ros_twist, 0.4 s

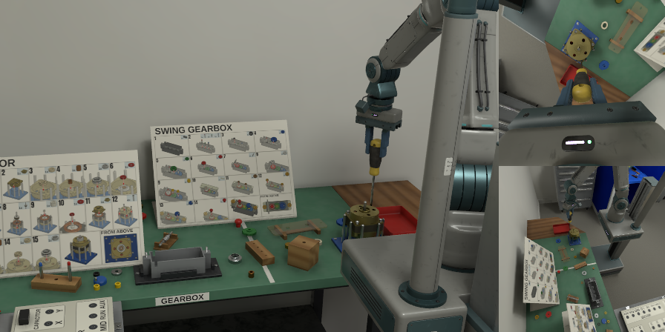R 478 14 273, 3 -3 -100, 77 64 0, 31. Base. Camera -1018 715 846, 91 -21 -36, -22 -97 2

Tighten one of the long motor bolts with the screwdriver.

twist: {linear: {x: -0.001, y: 0.000, z: -0.020}, angular: {x: -0.01, y: 0.00, z: 0.13}}
gripper: {position: 0.022}
cmd_vel: {linear: {x: 0.000, y: 0.000}, angular: {z: 0.000}}
